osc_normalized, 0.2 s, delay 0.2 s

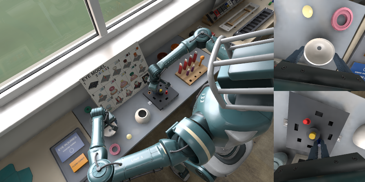R 422 34 43, -1 1 -100, -51 86 1, 11. L 416 409 49, 0 1 -100, -3 100 1, 95. Base. Camera 15 417 970, 45 -27 -85, -63 -77 -9

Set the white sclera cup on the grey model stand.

[0.000, 0.001, -0.002, 0.000, 0.000, 0.000, 0.54, 0.000, 0.000, 0.000, 0.000, 0.000, 0.000, -0.56, 0.000, 0.000, 0.000]
